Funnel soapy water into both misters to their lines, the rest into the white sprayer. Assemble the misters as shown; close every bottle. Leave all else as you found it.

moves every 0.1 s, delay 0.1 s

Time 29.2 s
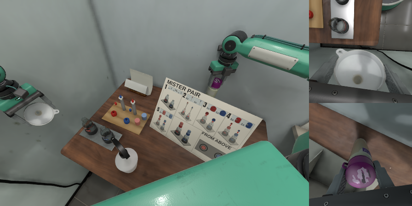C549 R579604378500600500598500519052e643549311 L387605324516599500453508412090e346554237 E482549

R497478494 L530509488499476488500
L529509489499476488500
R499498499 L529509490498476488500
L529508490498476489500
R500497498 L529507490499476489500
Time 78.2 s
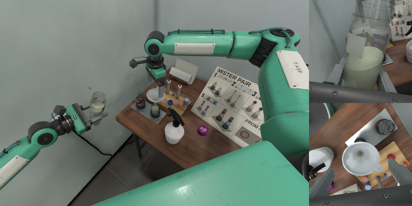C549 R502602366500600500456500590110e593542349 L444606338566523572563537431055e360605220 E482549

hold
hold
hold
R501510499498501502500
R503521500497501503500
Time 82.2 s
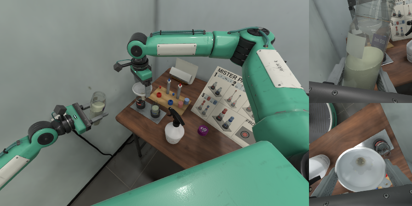C549 R485603363500600500442500581091e579543353 L445605338566523572563537431055e361605220 E482549

hold
hold
R501500499
hold
hold
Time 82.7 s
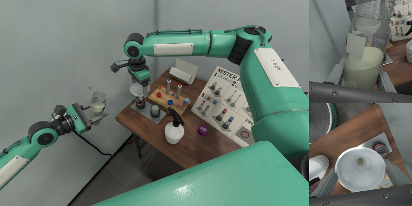C549 R484603363500600500441500580091e576543353 L444606338566523572563537431055e360605220 E482549

R501500500
hold
hold
hold
R495501510506500493500
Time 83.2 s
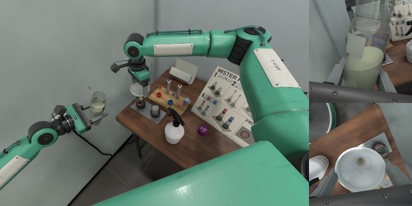C549 R484603363500600500441500581091e576543353 L445606338566523572563537431055e360605220 E482549

R490503520511500485500
R486503525513500481500
R486503526514500481500
R487502526514500481500
R488503523513500483500e449495495
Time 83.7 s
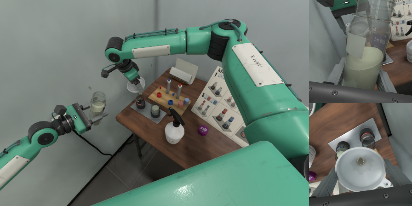C549 R478605374526595519441500581091e557539354 L445606338566523572563537431055e361605220 E482549

R491508513509499489500e463500496
R494512503e481506498
R498512497501500499500e491507499
R498509496 L502498499
R497505496
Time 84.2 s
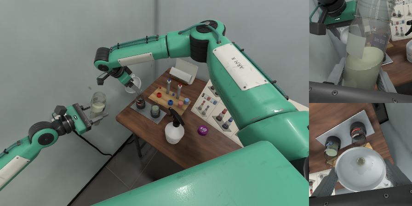C549 R473610378539588528441500581091e542539352 L445606338566523572563537431055e361606220 E482549

R498504497
R499502497500500501500
R500502498499500502500
R503501500496500507500
R507501504492500511500
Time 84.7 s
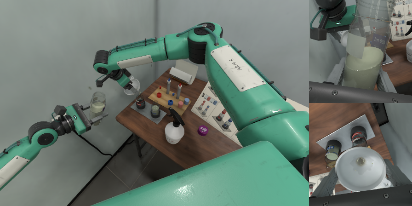C549 R472613377537589527441500580091e541541352 L445606338566523572563537431055e361605220 E482549

R511501507489500516500
R513501507487500518500
R509500505491500512500
R504499501
hold
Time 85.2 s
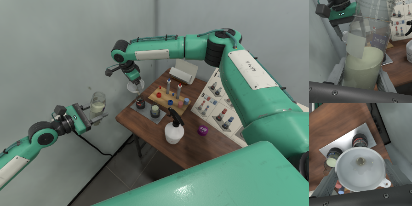C549 R475613380515598511441500580091e557545354 L444606338566523572563537431055e360605220 E482549

hold
hold
hold
R502499499
R502499499
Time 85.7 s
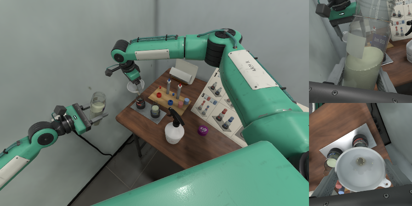C549 R476613380515598511441500580091e557545354 L444606338566523572563537431055e360605220 E482549

hold
hold
R506502502496500507500
R509505505492500512500
R510507506492500511500
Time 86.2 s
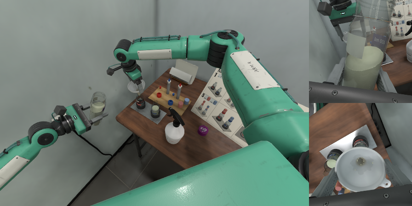C549 R477614381510599507441500580091e560546355 L445606338566522572563537431055e361605220 E482549

R506507502495500506519
R502504500
hold
hold
R502496499 L504499499499500499500
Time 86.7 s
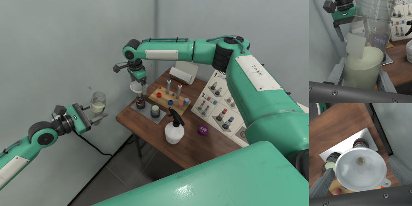C549 R479616382502600501440501580110e566551355 L445606338566523572563537431055e360605220 E482549

R505482500 L517501501495502495500
R509469502499501502500e509485499 L532503503491505491500
R520471506495503509500e528492497 L540503503490506488500
R532481510491506516500e548506493 L541504503489507488500
R541491512489508520500e557515489 L541504503489507488500
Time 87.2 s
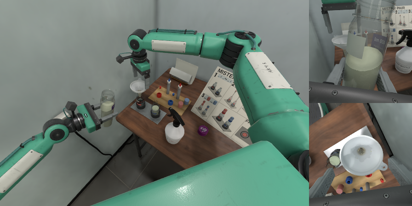C549 R484607384495600496443500582110e572547354 L457608340573521565562519424055e366611227 E482549

R544494513488508521500 L541504504489507488500
R541498512488508520500 L540504503489506488500
R536504511490507518500 L538503503489506488500
R524521507494505511500 L538504502488506488500
R512537502e507519495 L538503503488506487500
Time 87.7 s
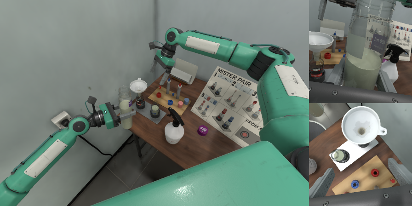C549 R504606391460589480454499589110e599556347 L477610342584514552553489416055e377620239 E482549

R502547499e497518499 L537503503489506488500
R500546499e494519500 L537503503489507488500
R500530498e494514501 L537503502489507488500
L535502502490506488500
L522501501494503492500
